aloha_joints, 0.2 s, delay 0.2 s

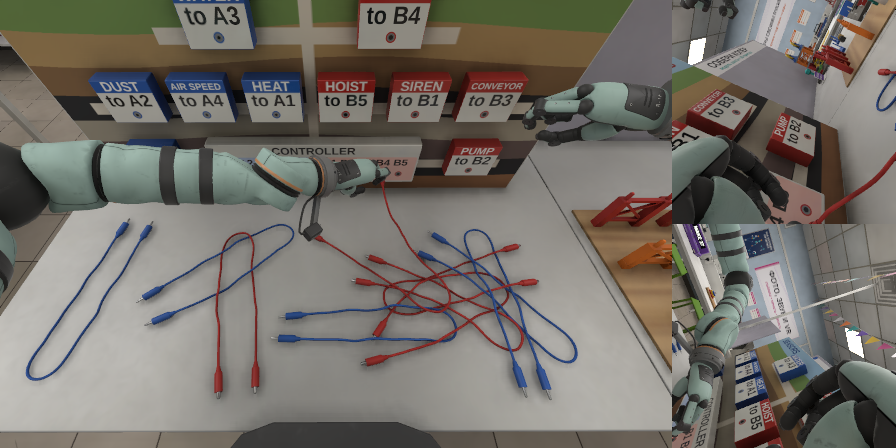R joints -18 130 14 104 23 59 25, 500 -249 278, 47 51 -72, -2 82 57, 7, tips 15 25 90, 15 54 92, 5 36 62. L joints 91 45 -87 102 24 -22 59, 563 -64 111, 45 -32 -83, -23 86 -46, 7, tips 15 -25 91, 15 -54 91, 5 -36 62. Torso joints 178. Base. Head 0 41. Camera 185 -1 505, 59 0 -80, 0 -100 0
[1.593, 0.785, -1.515, 1.774, 0.415, -0.390, 1.025, 0.09, 0.015, -0.025, 0.091, 0.015, -0.054, 0.091, 0.005, -0.036, 0.062, -0.322, 2.271, 0.239, 1.821, 0.408, 1.025, 0.437, 0.09, 0.015, 0.025, 0.090, 0.015, 0.054, 0.092, 0.005, 0.036, 0.062, 0.178, 0.000, 0.000, 0.000, -0.001, 0.721]

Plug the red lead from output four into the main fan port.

[1.779, 0.805, -1.564, 2.058, 0.875, -1.217, 1.364, 0.09, 0.015, -0.025, 0.091, 0.015, -0.054, 0.091, 0.005, -0.036, 0.062, -0.319, 2.271, 0.238, 1.819, 0.407, 1.025, 0.440, 0.09, 0.014, 0.025, 0.091, 0.015, 0.054, 0.092, 0.006, 0.036, 0.062, 0.177, 0.000, 0.000, 0.000, 0.002, 0.721]
